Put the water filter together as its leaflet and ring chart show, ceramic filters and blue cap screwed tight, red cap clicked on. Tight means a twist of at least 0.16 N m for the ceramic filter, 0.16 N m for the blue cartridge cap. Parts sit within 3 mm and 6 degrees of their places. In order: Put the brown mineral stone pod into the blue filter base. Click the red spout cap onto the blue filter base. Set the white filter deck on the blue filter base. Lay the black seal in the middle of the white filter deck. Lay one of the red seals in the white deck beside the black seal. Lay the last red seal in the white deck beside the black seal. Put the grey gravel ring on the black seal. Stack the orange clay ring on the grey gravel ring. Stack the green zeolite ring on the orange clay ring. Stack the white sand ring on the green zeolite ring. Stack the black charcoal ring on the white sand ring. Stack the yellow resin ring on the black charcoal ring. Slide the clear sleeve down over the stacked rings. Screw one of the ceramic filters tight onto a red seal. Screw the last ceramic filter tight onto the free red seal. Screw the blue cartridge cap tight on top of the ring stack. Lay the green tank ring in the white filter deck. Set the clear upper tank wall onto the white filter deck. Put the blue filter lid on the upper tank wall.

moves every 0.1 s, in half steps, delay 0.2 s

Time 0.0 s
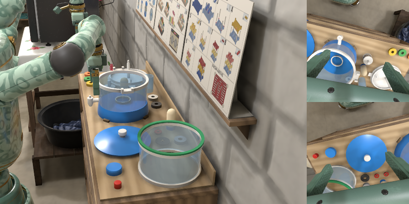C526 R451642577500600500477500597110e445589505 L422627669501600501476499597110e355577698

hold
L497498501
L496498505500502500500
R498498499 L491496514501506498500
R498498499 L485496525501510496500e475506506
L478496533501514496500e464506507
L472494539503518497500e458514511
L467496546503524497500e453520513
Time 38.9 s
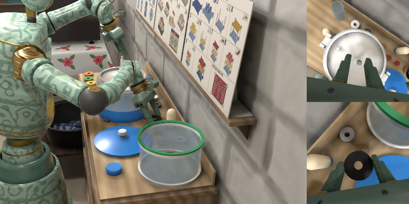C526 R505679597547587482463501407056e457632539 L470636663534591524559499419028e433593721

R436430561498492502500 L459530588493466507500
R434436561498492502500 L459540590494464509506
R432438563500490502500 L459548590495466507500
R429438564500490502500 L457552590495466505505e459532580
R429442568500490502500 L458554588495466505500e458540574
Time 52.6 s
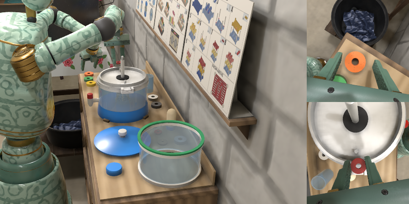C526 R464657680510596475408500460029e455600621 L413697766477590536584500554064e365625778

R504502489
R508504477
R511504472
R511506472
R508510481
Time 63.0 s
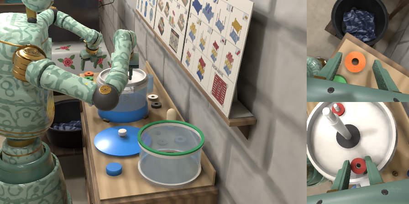C526 R474660642497591542600500506031e463642554 L413697766477590536584500554064e365626778

R500512498
R500508498
R498506500
R498506500
R500506500500500500514
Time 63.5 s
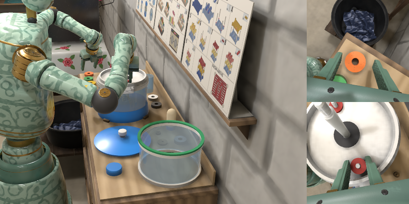C526 R474663642497591542600500506031e462644554 L413697766477590536584500554064e365626778

R500504500500500500510
hold
hold
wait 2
R498488500
R500476498
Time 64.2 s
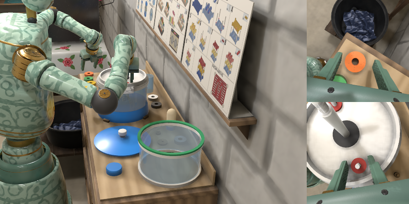C526 R474664642497591542600500506041e462644554 L413697766477590536584500554064e365626778

R508468491502508500500
R517470483504516501500
R530474471504524499500
R540482460504532499503
R547492454504536499500
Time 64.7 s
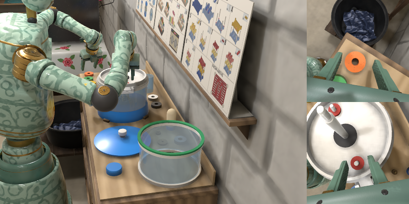C526 R477658639501590544600500498041e462640550 L413697766477590536584500554064e365626778

R551502452504538499503
R556512451504538499500
R556518449504538499503
R556526451504538499500
R553534453503538496503
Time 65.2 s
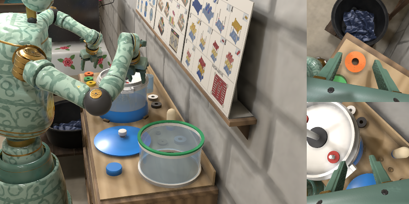C526 R491658626517588545593500464050e456641540 L413697766477590536584500554064e364626778

R551540454503538496500
R551544454503536496503
R549548456503536496500
R547550456503538496503
R544550457503538496500
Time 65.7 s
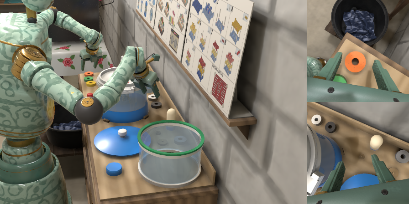C526 R505669614533586539576500435056e450646534 L413697766477590536584500554064e364626778

R542552459503538496500
R542554459503538494500
R540556457501538494500
R540558457501538496500e489530506
R538558458501536496500
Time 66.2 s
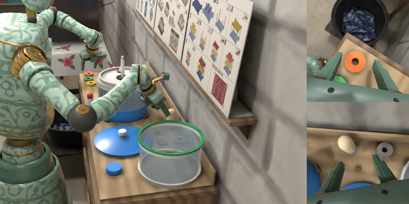C526 R518685601549583525545500411059e446652532 L413697766477590536584500554064e364626778

R535554462501534496500
R530548469501530496500
R520536477500522498500
R512522488500514498500
R505510495
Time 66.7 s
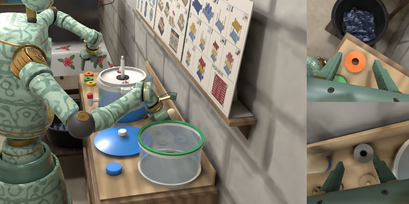C526 R527697592556582511519500402059e445658535 L413697766477590536584500554064e365625778

R500502498
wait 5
R500498500
hold
hold
R508508501500502502500
